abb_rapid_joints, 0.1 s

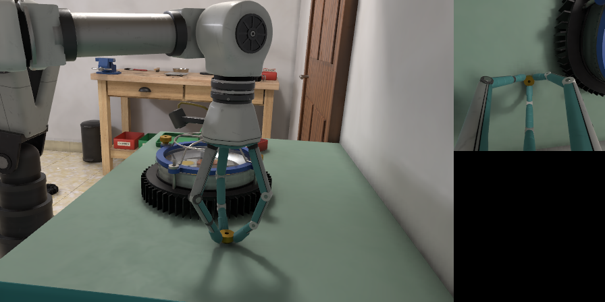R joints 100 66 -89 103 92 -93 -9, 590 -409 17, 0 0 -100, 70 72 0, 18, tips 0 -15 198, 13 7 198, -14 8 199. Torso joints 252. Base. Camera 612 -910 294, -5 96 -28, 100 7 4
MoveAbsJ [100.3,66.0,-88.9,103.0,91.8,-93.3,-8.6], vmax, fine, tool0;
g_MoveTo 18.0;
Set_thumb [0.0,-15.3,198.2];
Set_index [13.1,7.2,198.4];
Set_middle [-13.7,8.2,199.0];
Set_torso [252.0];
Set_base [0.0,0.0,0.0];

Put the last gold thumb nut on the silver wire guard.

MoveAbsJ [102.5,65.9,-86.9,102.9,93.4,-96.6,-22.5], vmax, fine, tool0;
g_MoveTo 3.2;
Set_thumb [0.0,-2.0,193.3];
Set_index [-5.2,-3.0,190.5];
Set_middle [7.1,-3.8,190.0];
Set_base [0.1,0.0,0.0];
